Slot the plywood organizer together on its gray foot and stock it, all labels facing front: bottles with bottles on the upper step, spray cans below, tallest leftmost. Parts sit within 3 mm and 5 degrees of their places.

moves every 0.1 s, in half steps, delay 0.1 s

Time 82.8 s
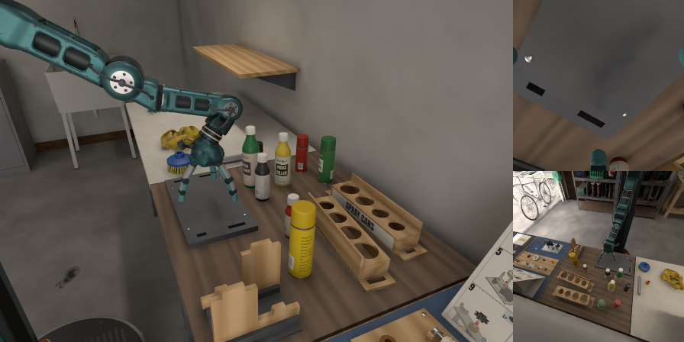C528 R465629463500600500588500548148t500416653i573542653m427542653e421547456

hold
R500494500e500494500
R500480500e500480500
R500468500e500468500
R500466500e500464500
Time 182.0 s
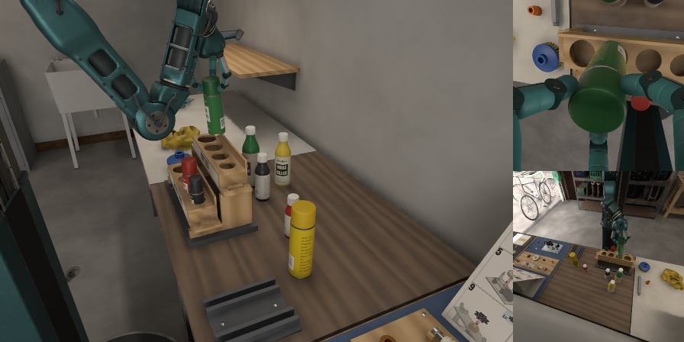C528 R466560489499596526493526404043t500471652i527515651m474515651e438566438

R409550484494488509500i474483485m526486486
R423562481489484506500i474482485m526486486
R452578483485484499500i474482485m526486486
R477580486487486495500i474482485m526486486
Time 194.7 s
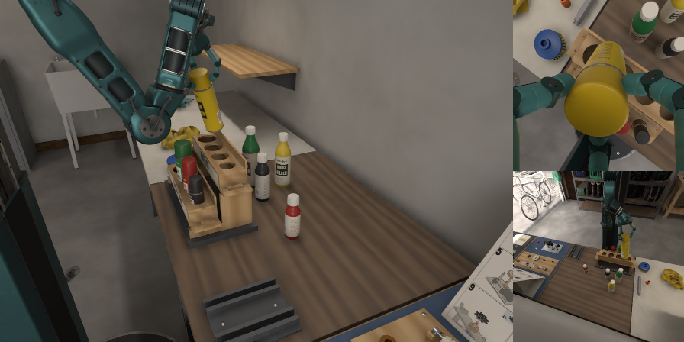C528 R457556492505591540544534417048t500467652i528516652m472516652e436567437

R421574535471504516500
R446588525471502506500
R470580512480500500500
R488560502489498498500
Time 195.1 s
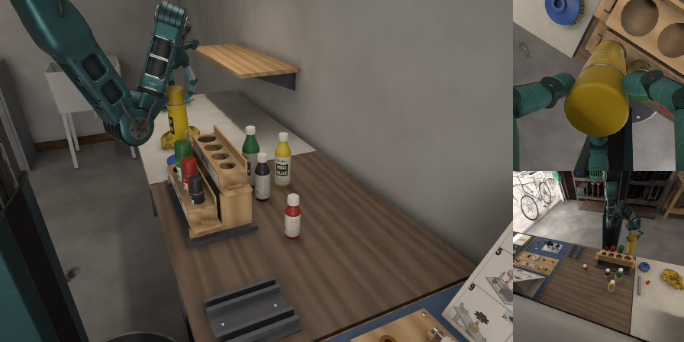C528 R438574500493598518537519409048t500467652i528516652m472516652e422571439

R498530498495498497500
Ri472483486m528483486
hold
R500498500
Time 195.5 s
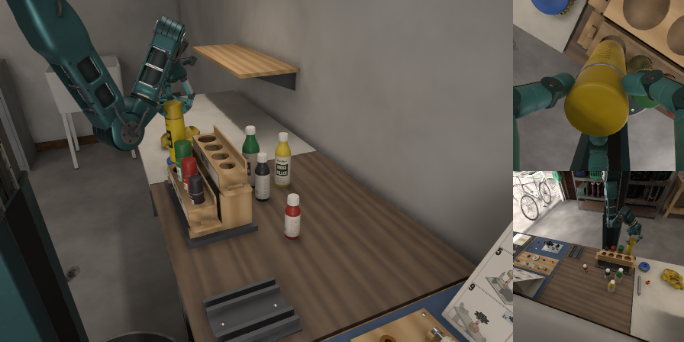C528 R437580499494599514538515409048t500467652i528516652m472516652e420572438

hold
hold
hold
Ri473483486m527483486
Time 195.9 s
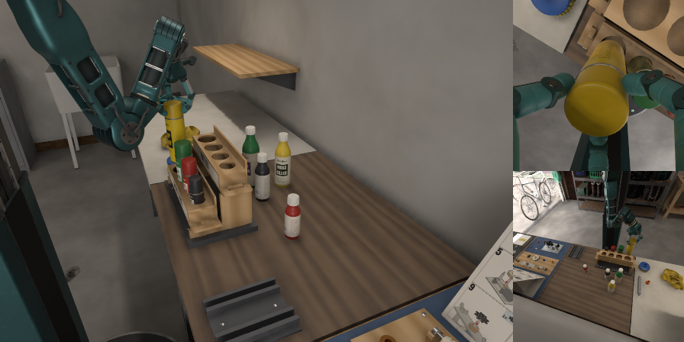C528 R437580500494599514538515409048t500467652i528516652m472516652e420572438

R500496500i473483486m527483486
Ri473483486m527483486
Ri473483486m527483486
Ri473483486m528483486
R500506500i473483486m528483486
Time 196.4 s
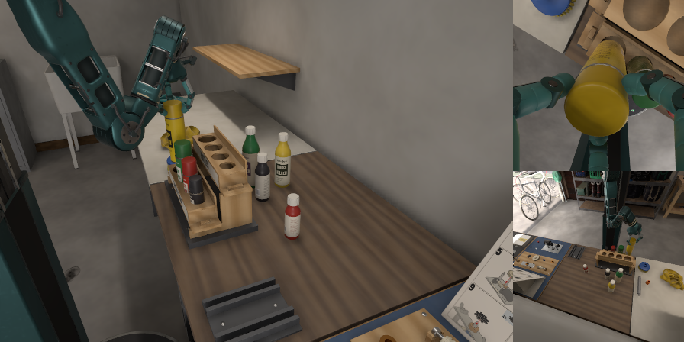C528 R437579500494599514538515409048t500467652i528516652m472516652e420572438

R502522500498500500500i473483486m527483486
R502528500i473483486m527483486
R502524502498500500500i473483486m527482486
R502518502i473483486m527482486
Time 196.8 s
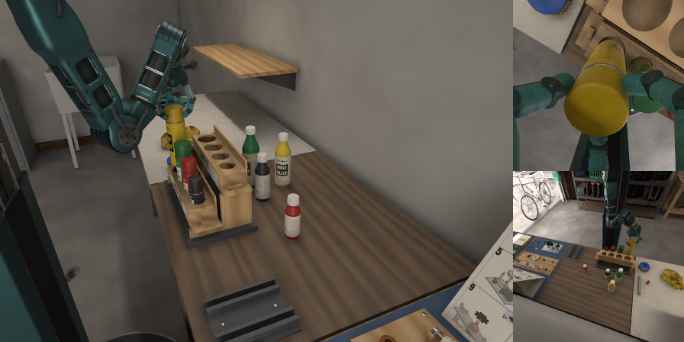C528 R437583500494599513538514409048t500467652i528516652m472516652e419573436

R502514500i473483486m527482486
R500512498i473483486m527482486
R500512500i473483486m527482486
R500514500i473483486m527482486
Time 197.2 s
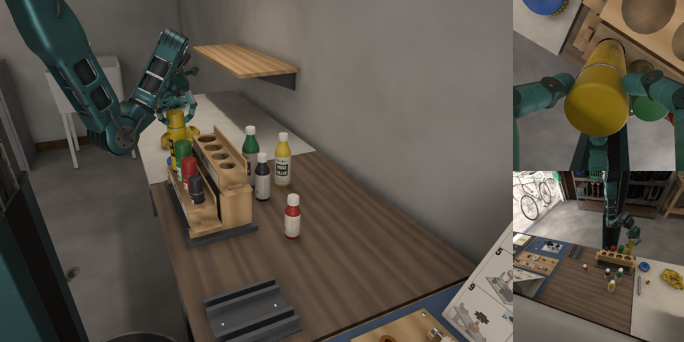C528 R438587500494599513538514409048t500467652i528516652m472516652e417573434

R500518498i473483486m527482486
R500524498i473483486m527482486
R500532500i473483486m527482486
R500532500i473483486m527482486
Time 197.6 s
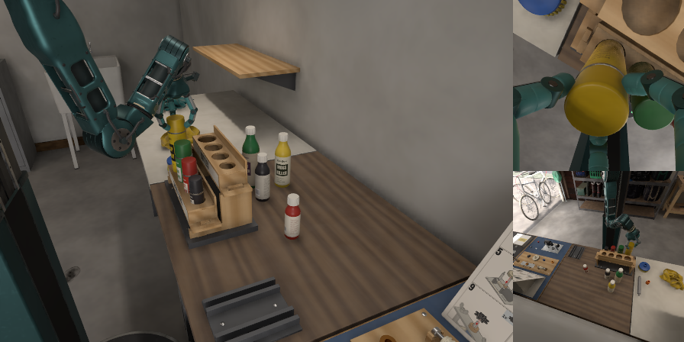C528 R438592500494599513538514409048t500467652i528516652m472516652e416574432

R500526498i473483486m527482486
R500516498i473483486m527482486
R500506500i473483486m527482486
Ri473483486m527482486
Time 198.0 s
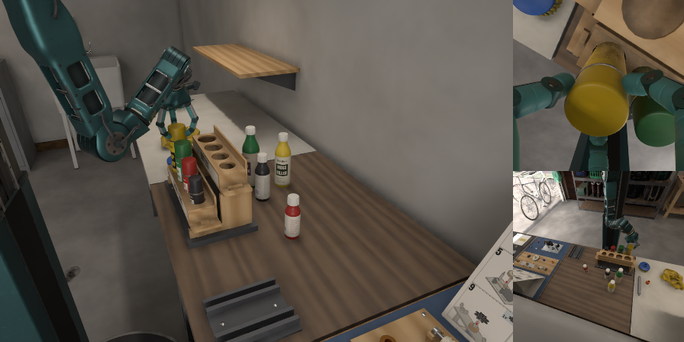C528 R438598500494599513538514409048t500467652i528516652m472516652e414575429

Ri473483486m527482486
Ri473483486m527482486
R500502500t500512496i485491494m515490494
Rt500500501i499500500m501500500
Rt500499500i501500500m499500500
Rt500499500i501501500m499501500
R500488500t500499499i501501500m499501500
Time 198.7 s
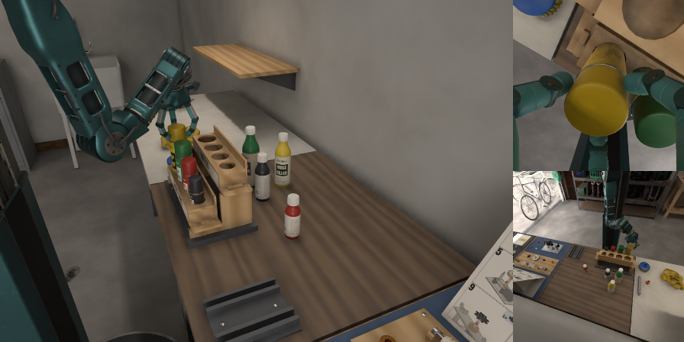C528 R438598500494599513538514409052t500465653i530517652m470517652e414575429

R500464500t500498500i502501500m498501500
R511442496500496492500t500491500i507504500m493504500
R530430488500490480500t500492500
R559444480498478462500
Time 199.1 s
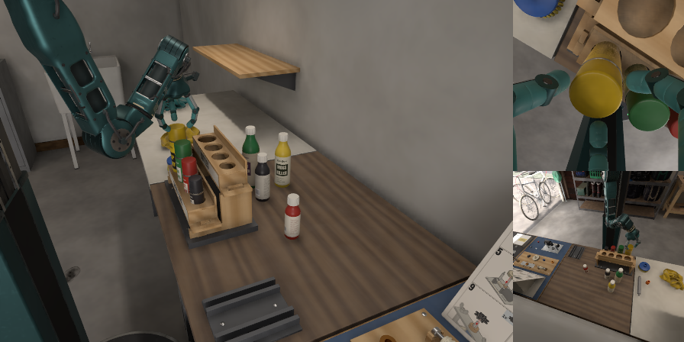C528 R440589499498599513541513410062t500460652i534519652m466520652e416574432

R590478471495466444500
R608504468491460435500
R610512469489458435500
R608510472485456438500
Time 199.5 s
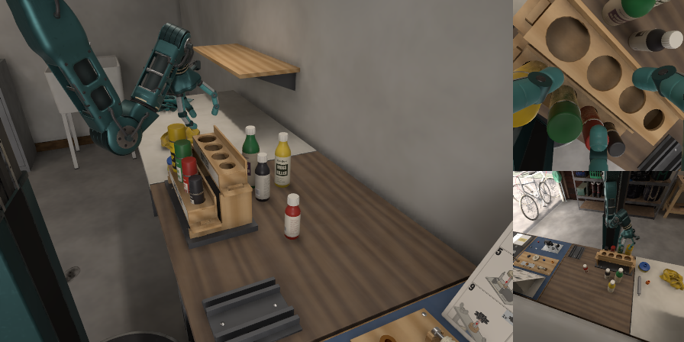C528 R461585493536592514563487423069t500456652i537521652m463521652e419573434

R608508472482456440500
R608506470478456443500
R608508468473456446500
R601510467467454450500
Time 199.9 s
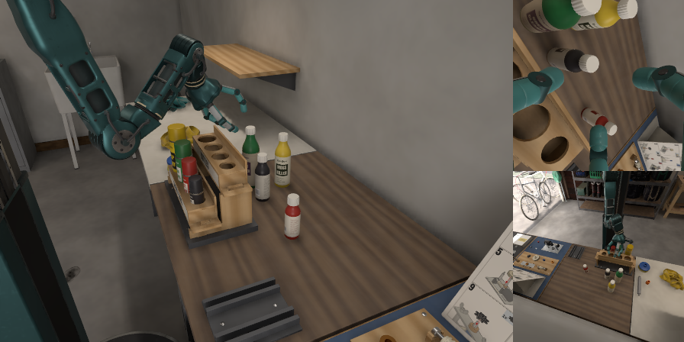C528 R485586487567572520570448451070t500456652i537521652m463522652e420574431

R595510464462454455500
R586514460455452462500
R577518456449448470500
R564522454447446478500
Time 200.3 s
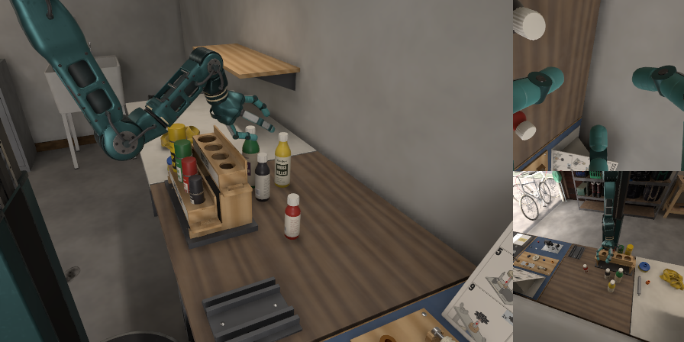C528 R507588478578556529557418503070t500456652i537521652m463522652e424573429

R553526452442444487500
R545530450440444494500
R534534448437444503500
R528534445437442511500
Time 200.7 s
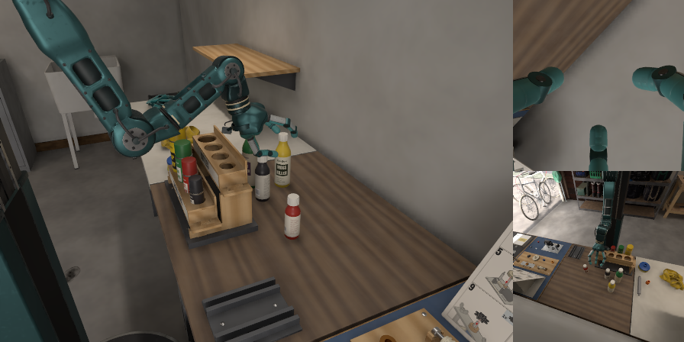C528 R516594468569564534542426553070t500456652i537521652m463522652e430571430

R523534444437440519500
R519532443436438525500
R517530443434438528500
R515526444435440532500
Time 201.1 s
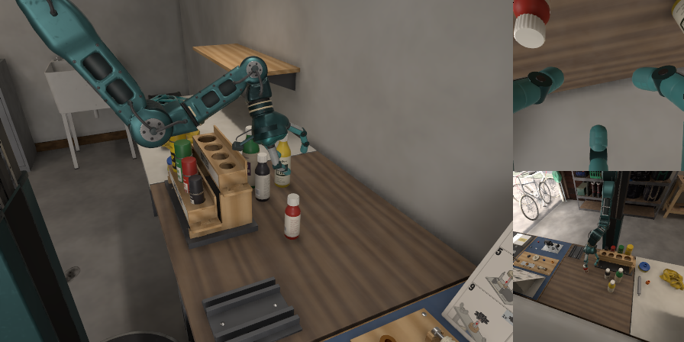C528 R521602456543587525515467593070t500456652i537521652m463522652e440567432

R511522445437444533500
R507522454449454529500
R503526467464468522500
R502524481480482512500
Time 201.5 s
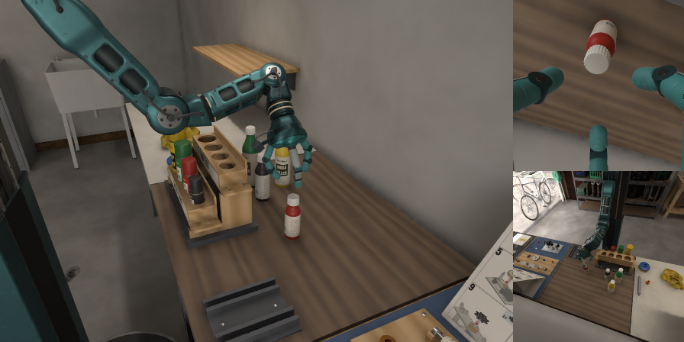C528 R522608444516599497480507598070t500456652i537521652m463522652e449561436

R501512494493492504500
R500502498498498500500
hold
hold
R500528502t500501500i499499500m501499500
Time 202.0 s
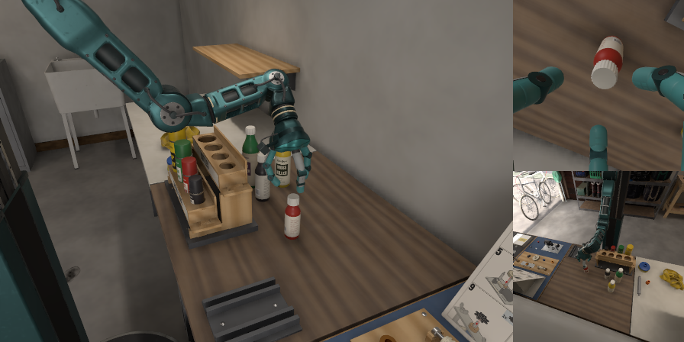C528 R522610442513599491474512596070t500456652i537521652m463522652e450560437

R502556502t500506499i493496499m507496499
R502576500t500502500i499499500m502499500
R502584500t500504499i495497499m505497499
R500572500t500499501i502501501m498501501
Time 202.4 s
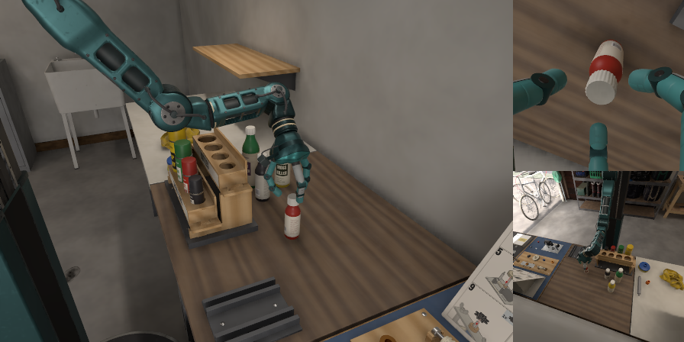C528 R523620442513599491474512596061t500460652i533519652m466519652e451559437

R500550502
R498526500
R498508500
R500500500
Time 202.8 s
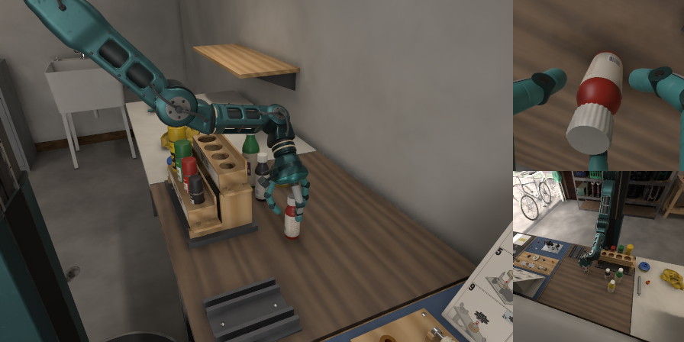C528 R523632442513599491474512596064t500459653i535520653m465520653e453557438

hold
Rt500503500i497498500m503498500
Rt500509500i493496500m508496500
Rt500512500i489494500m511494500
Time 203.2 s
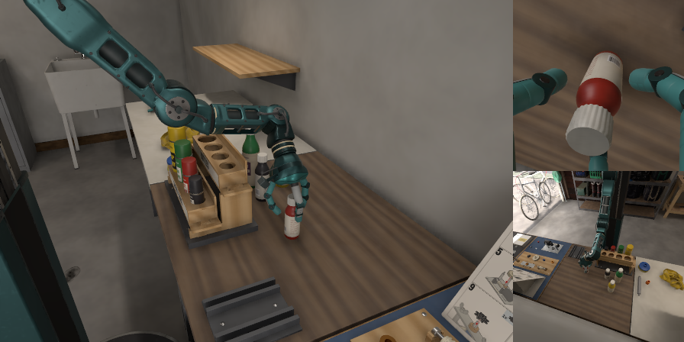C528 R523632442513599491474512596062t500461653i534520653m466520653e453557438

Rt500513500i489494500m511494500
Rt500503499i497498499m503498499
Rt500510496i487493495m513493495
Rt500518492i478487488m522487488
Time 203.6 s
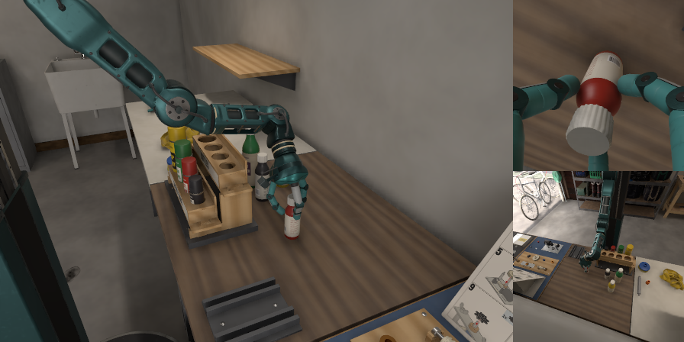C528 R523632442513599491474512596041t500471652i525514652m475514652e453557438

Rt500524489i471483483m529483483
R500496500t500523490i472484484
R502476500m527484484
R502454502502506500500
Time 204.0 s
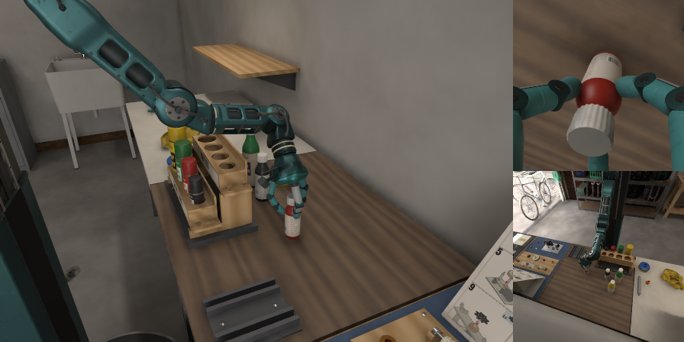C528 R523632442513599491474512596035t500474651i523513651m478513651e453557438

R505452505514528497500
R507460507527550494500
R514472509535564493500
R517484513537570492500
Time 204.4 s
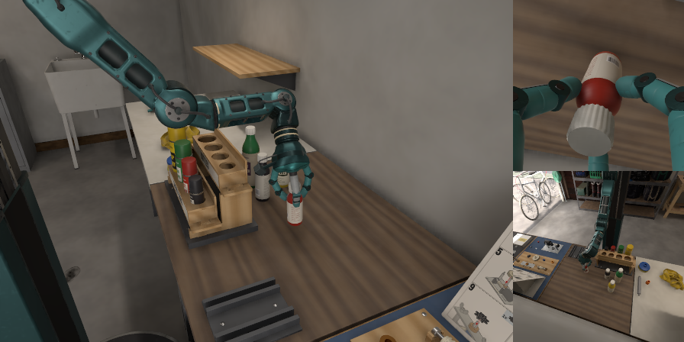C528 R524622443515599502500498600035t500474651i523513651m478513651e454557436

R517492511534574495500
R515494511532576496500
R513492514529576494500
R509492514528576496500
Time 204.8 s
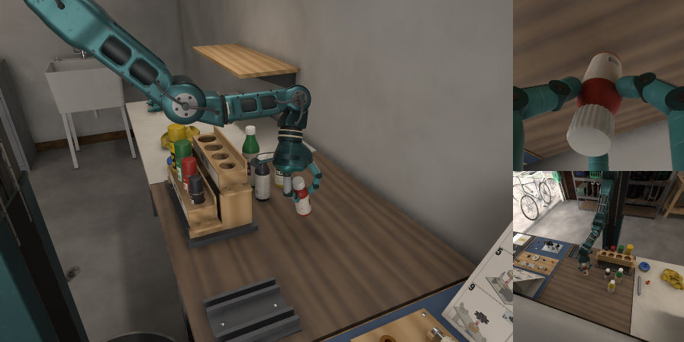C528 R528621447527595516558471576035t500474651i523513651m478513651e460554432

R506490519526576497500
R502490520524578499500
R496490521525578501500
R493486524525578503500
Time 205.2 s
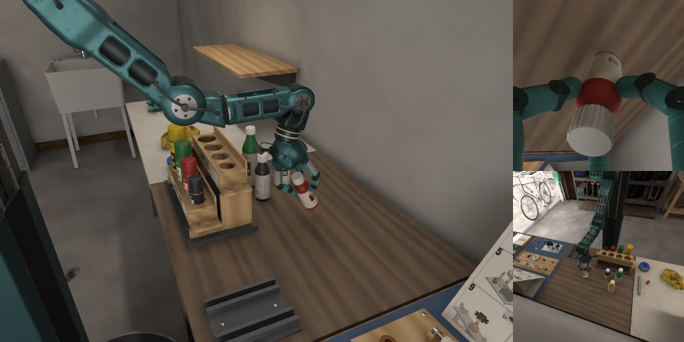C528 R529619451537592515586461532035t500474651i523513651m478513651e460554431

R485482526524578505500
R479476527524578507500
R473466526525576511500
R470456524527576513500
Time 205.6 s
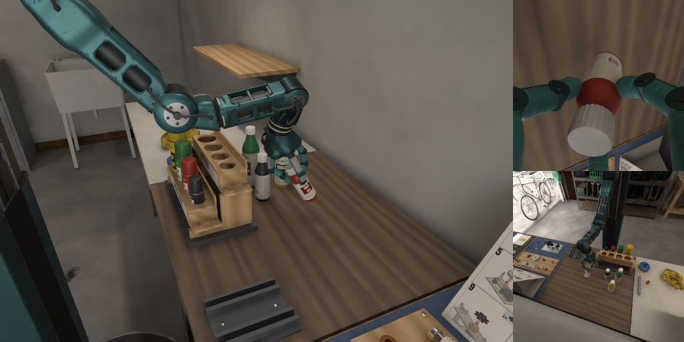C528 R526614457539592508589464472035t500474651i523513651m478513651e456558430

R466444521528574515500
R461432518528572517500
R456420515528570517500
R447414511528568519500
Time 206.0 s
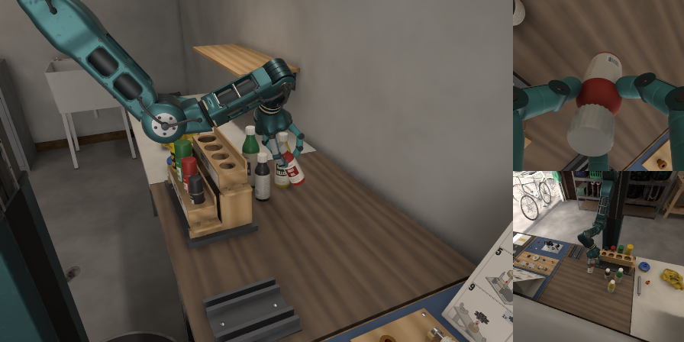C528 R518601461532594507562484423035t500474651i523513651m478513651e450562428

R436412507527564523500
R426414505526560525500
R416424501522558528500
R408438499519558533500
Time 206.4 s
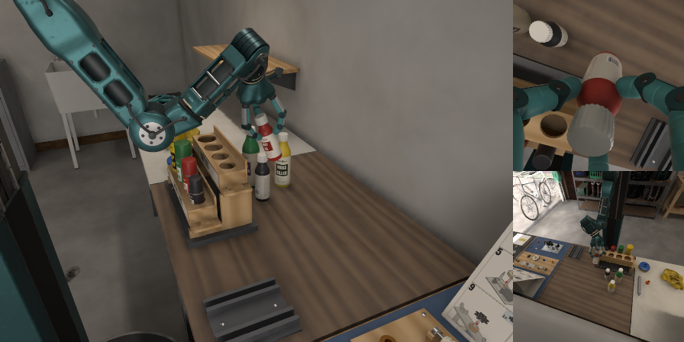C528 R502582463521597513520509402035t500474651i523513651m478513651e443566426

R403460495512556538500
R407482493505552542500
R431510492499538533500
R459530490496522521500
